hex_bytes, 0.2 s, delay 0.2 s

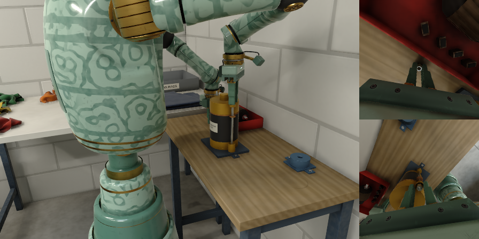R 167 263 895, 1 100 -1, -42 -1 -91, 23. L 126 448 1187, -1 100 -1, 61 0 -79, 12. Base. Camera 1243, -2 34 94, 100 4 0

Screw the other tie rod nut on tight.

7F97FF8078047FA819FFB800800800800800800FFF800800800
